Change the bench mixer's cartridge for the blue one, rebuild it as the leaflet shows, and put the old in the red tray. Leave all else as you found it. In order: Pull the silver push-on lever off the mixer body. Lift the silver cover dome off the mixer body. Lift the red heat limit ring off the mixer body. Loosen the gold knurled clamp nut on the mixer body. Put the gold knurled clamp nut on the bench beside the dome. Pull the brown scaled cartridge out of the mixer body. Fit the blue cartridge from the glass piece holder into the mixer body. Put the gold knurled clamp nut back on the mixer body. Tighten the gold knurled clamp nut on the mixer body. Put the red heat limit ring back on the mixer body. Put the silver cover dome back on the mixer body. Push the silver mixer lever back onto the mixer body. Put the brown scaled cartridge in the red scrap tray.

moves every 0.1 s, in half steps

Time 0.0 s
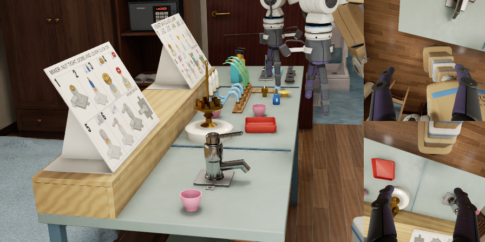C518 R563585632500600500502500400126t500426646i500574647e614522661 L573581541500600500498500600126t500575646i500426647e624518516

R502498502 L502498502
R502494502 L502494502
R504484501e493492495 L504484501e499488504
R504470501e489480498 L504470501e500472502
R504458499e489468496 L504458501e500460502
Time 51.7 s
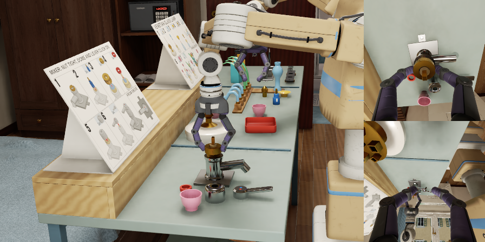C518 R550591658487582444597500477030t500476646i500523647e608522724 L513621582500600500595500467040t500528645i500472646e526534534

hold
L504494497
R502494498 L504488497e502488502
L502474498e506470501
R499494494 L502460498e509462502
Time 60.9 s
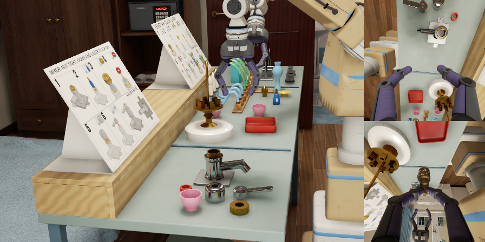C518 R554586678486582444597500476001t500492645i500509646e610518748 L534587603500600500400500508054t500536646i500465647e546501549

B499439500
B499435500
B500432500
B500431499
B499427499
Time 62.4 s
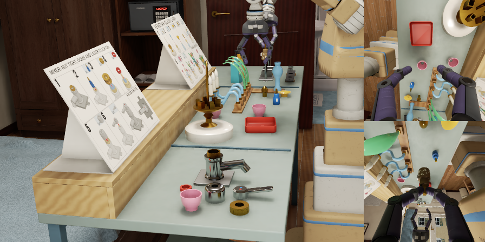C518 R581586787486582444597500475001t500492645i500509646e637518854 L561587711500600500400500509054t500536646i500465647e573501656

B499441500
B500444500
B500450500
B500455500
B500460500
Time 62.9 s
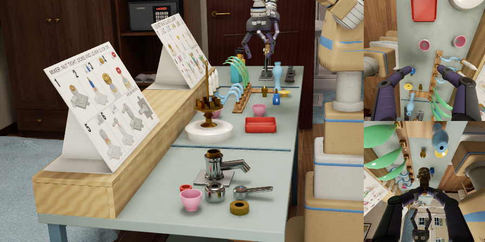C518 R588586812486582444597500476001t500492645i500509646e643518881 L567587737500600500400500509054t500536646i500465647e580501683

B500466499
B499470500
B499477500
B500484500
B500491500
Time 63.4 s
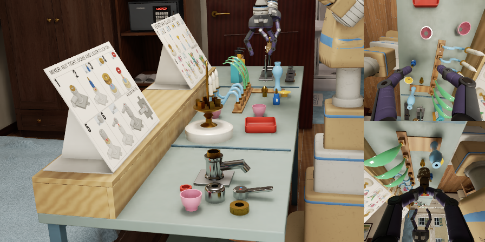C518 R591586824486582444597500475001t500492645i500509646e647518895 L571587749500600500400500509054t500536646i500465647e583501696

hold
hold
hold
hold
L516518511t500498500i500502500
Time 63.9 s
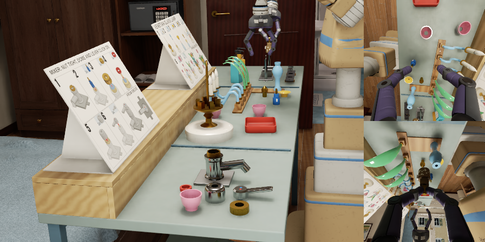C518 R591586825486582444597500475001t500492645i500509646e648519896 L571587749500600500400500509054t500536646i500465647e584501697

L528542521t500489500i500511500
L541564533500498500500t500495501i500505500
L548576538500496500500t500491499i500515497
L555584543500494500500t500496500i500504500
L555582543502494502500t500489497i500516496
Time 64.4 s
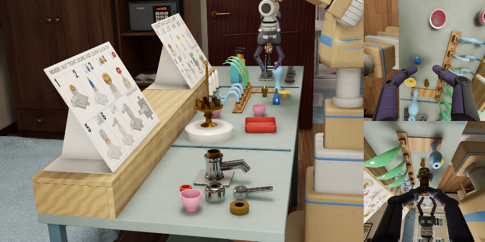C518 R591586825486582444597500475001t500492645i500509646e648518896 L582606759500600499400500506031t500525645i500477646e578510709

L550576540502496502500t500477492i500531487
Rt500529481i500455463 L543564533t500496499i500507498e496542556
L528550519502498500500t500507503i500489504
L516534509
L506516501
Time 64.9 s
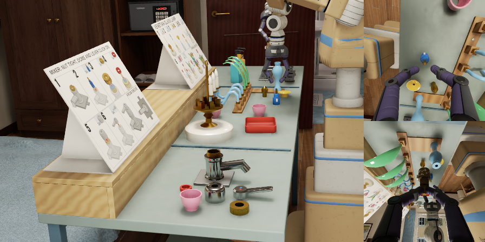C518 R591586825486582444597500476001t500492645i500509646e647518896 L589620766500600500400500504027t500523646i500480646e577520721

L504504497
hold
hold
hold
L500512498t500495500i500505500
L500528498
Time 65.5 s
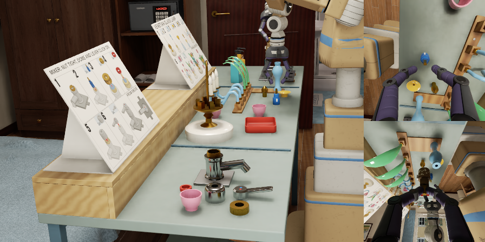C518 R591586825486582444597500475001t500492645i500509646e648518896 L589622766500600500400500504029t500523646i500477647e576522722

L500536498t500495500i500505500
L500534500t500495500i500505500
L502528500t500495500i500505500
L502516498t500495500i500505500
L502506498500500502500t500495500i500505500
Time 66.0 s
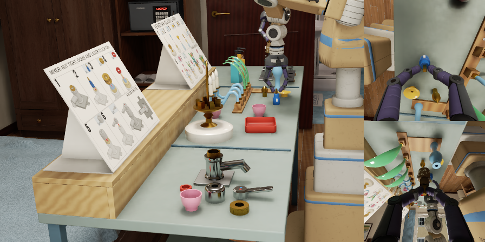C518 R591586825486582444597500475001t500492645i500509646e648518896 L589630766500600500400500504013t500514646i500485647e575528724

Lt500495500i500505500
Lt500495500i500505500
Lt500495500i500505500
Lt500496498i500506497
Lt500489494i500517491
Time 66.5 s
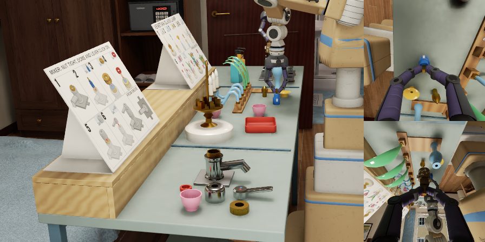C518 R591586825486582444597500475001t500492645i500509646e648518896 L589630766500600500400500504004t500510646i500489647e575528724

Lt500483490i500526485
L501494496t500482490i500527485
L502488498
L502476498i500527485
L502464498
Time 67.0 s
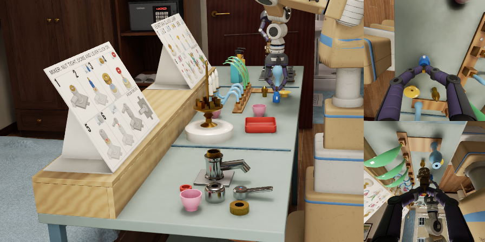C518 R591586825486582444597500476001t500492645i500509646e647518896 L589627766499600500400499504002t500509645i500490646e576527724

L502448498
L499438496500502500500
L494430491500512500500e515448481
L487428486500528498500
L480432477498554498500
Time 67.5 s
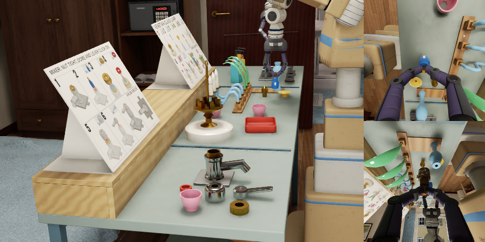C518 R591586825486582444597500476001t500492645i500509646e647518896 L587611764500600500402500518002t500509645i500490646e578515718

L471436473500582500500
L466444468500602500500
L461450462500616500500e519456458
L461454462498622500500
L463458466498622500500
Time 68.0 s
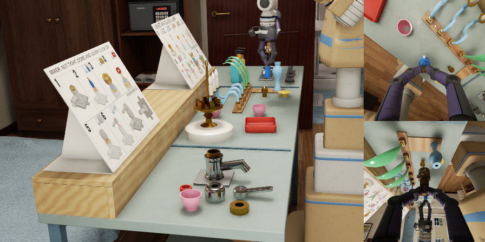C518 R591586824486582444597500476001t500492645i500509646e648518896 L577598756500600500459500591002t500508645i500490646e582503707

L468464471500614500500
L475472476500596500500
L482480481500570502500
L489486486500544502500
L497492492500522500500
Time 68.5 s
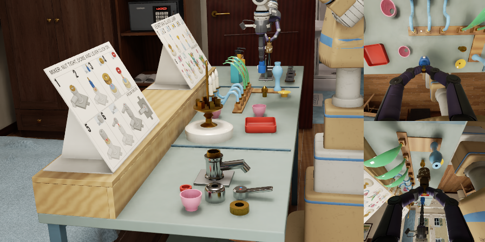C518 R591586824486582444597500476001t500492645i500509646e648518896 L572592751500600501524499597002t500508645i500490646e586498701

L499494496
hold
L502498498
hold
hold
L504498497
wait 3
L502498498 B500501500
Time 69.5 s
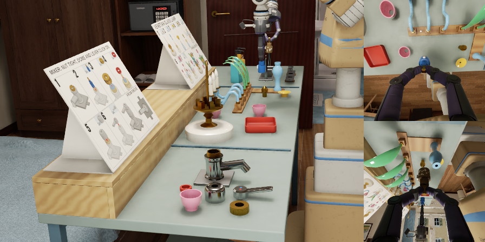C518 R591586825486582444597500476001t500492645i500509646e648518896 L572592751500600500525499597002t500508645i500490646e586498701

B500505500
B500512500
B500519500
B500526500
B501532500
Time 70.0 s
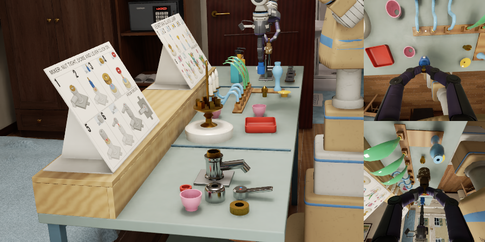C518 R589586817486582444597500476001t500492645i500509646e645518888 L570592744500600500525499597002t500508645i500490646e584498694

B501539500
B500544500
B500549500
B501555500
B501559501
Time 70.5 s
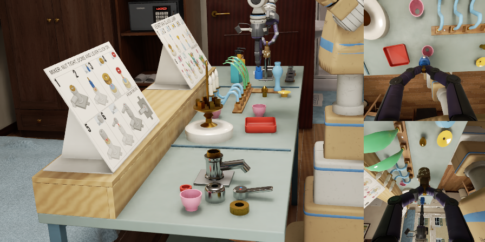C518 R584586795486582444597500475001t500492645i500509646e640518866 L564592721500600500525500597002t500508645i500490646e578498671

B500564501
B500567500
B501571500
B501572501
B501574501
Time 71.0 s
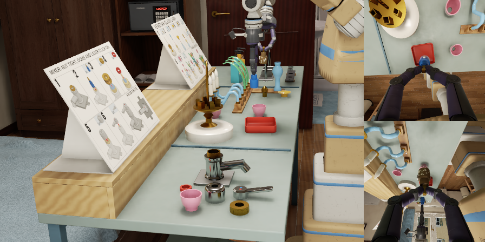C518 R574586760486582444597500476001t500492645i500509646e631518831 L555592687500600501524499597002t500508645i500490646e569498637

Ri500454462 B501575500
B501577500
B501577500
B501575500
B500575500
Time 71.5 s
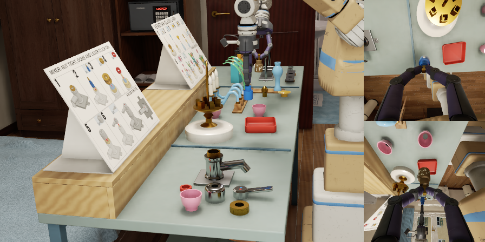C518 R564586721486582444597500476001t500492645i500509646e621518793 L545592648500600501524499597002t500508645i500490646e559498598

B500571501
B501569501
B501566500
L502498500 B501563500
B500560500
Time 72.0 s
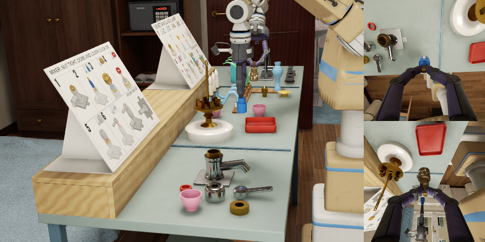C518 R555586687486582444597500476001t500492645i500509646e612518759 L536592614500600501524499597002t500508645i500490646e551498564

B500556500
B500550500
B501545501
B501539501
B500533500
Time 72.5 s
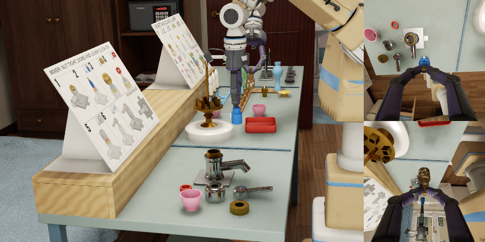C518 R549586662486582444597500476001t500492645i500509646e605518734 L530592589500600501524499597002t500508645i500490646e545498539

B500526500
B500520500
B500513500
B500506500
hold
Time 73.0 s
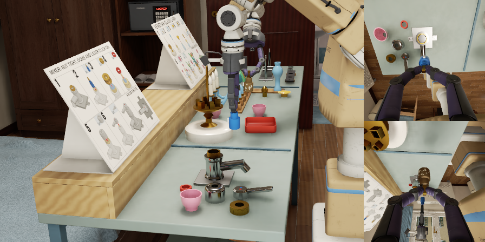C518 R547586653486582444597500476001t500492645i500509646e603518725 L528592580500600501524499597002t500508645i500490646e542498530

hold
L502522500
L497546496
L473552499
L446544504498500500500
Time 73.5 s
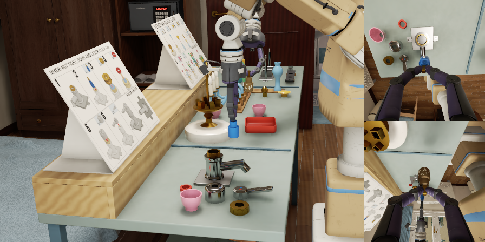C518 R547586653486582444597500476001t500492645i500509646e603518725 L526600580501600500524500597002t500508645i500490646e539503532

L432526506
L438510505496502503500
L460512501496502503500
L484520499e486528515
L498514498498500502500e489522504
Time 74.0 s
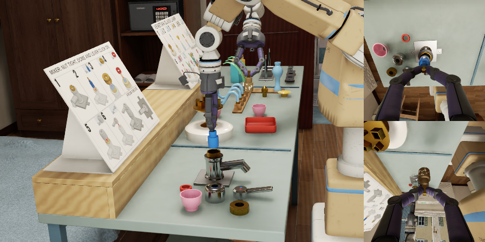C518 R547586653486582444597500476001t500492645i500509646e603518725 L513606582500600497525503597002t500508645i500490646e536509539

hold
L502498498500500502500
hold
hold
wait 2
L503496495
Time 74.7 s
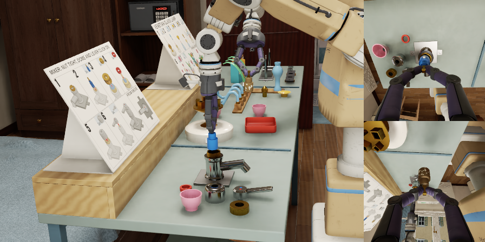C518 R547586653486582444597500476001t500492645i500509646e603519725 L513607582499600497525503597002t500508645i500490646e535510539

hold
hold
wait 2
L504502501
L504506501
L504508499
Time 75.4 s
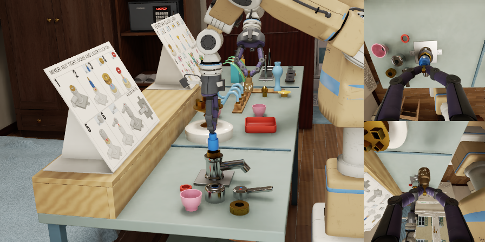C518 R547586653486582444597500476001t500492645i500509646e603519725 L513608582499600497525503597002t500508645i500490646e535511539

L502508498
L502508498
L502508498
L502506498
L502508498
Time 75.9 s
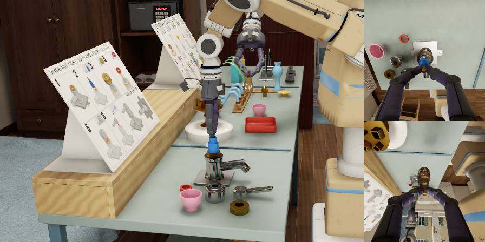C518 R547586653486582444597500476001t500492645i500509646e603519725 L513610582499600497525503597002t500508645i500490646e534512539

L504508497
L503508495
L501508496
L502508498
L502508498
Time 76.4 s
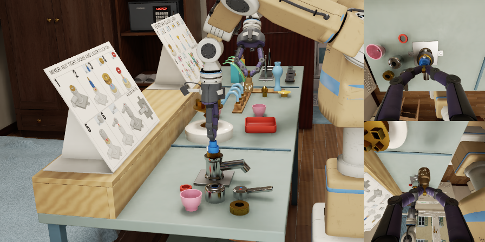C518 R547586653486582444597500476001t500492645i500509646e603519725 L513613582499600497525503597002t500508645i500490646e533514540

L502508498
L502508498
L502506498
hold
hold
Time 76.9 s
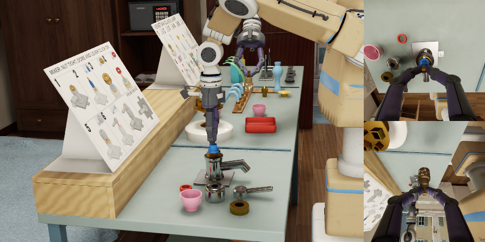C518 R547586653486582444597500476001t500492645i500509646e603519725 L513615582499600497525503597002t500508645i500490646e533516540

hold
Lt500491496i500515493
Lt500501500i500501500
L502494498t500502500i500498500
L504490497t500504500i500496500
L504476497t500510500i500490500
L504462491500498500500t500524500i500477500
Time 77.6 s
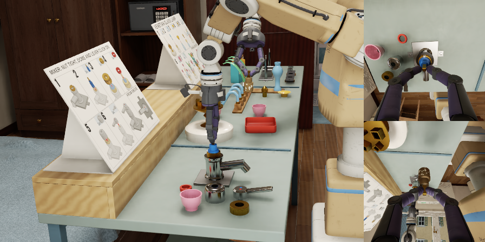C518 R547586653486582444597500476001t500492645i500509646e603519725 L513613582499600497525503597012t500514646i500486646e533514540

L510462466500486500500t500529500i500472500
L517470436500466500500t500521500
L522486409502434502500
L528500395502406502500t500503500
L529508393502390502500e504512398
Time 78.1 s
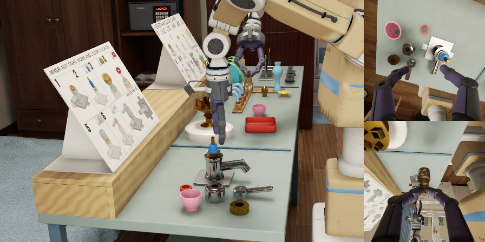C518 R547586653486582444597500476001t500492645i500509646e603519725 L518608565499600498481502598067t500542646i500459646e534511521

L529510393500384500500e512512400
L529512393500382500500e518520399
L530518395500378500500e520536399
L526542408502378502500e516558410
L519566427500382500500
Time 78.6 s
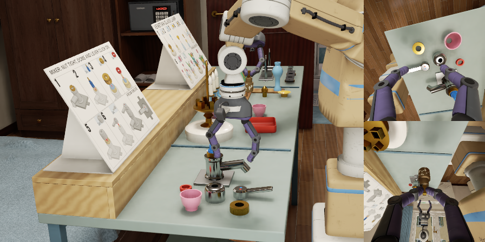C518 R547586653486582444597500476001t500492645i500509646e603519725 L524614539499600500405500530068t500542646i500458646e539519493

L512578457500386500500
L505574483500394500500e486568488
L503560495500418500500e487558494
L504540499500448502500
L504520499500474502500
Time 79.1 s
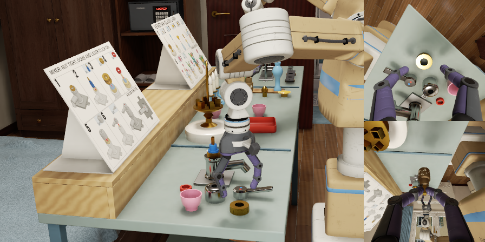C518 R547586653486582444597500476001t500492645i500509646e603519725 L526631533500600500412500452068t500542646i500458646e537534489

hold
hold
hold
hold
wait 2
L503496504
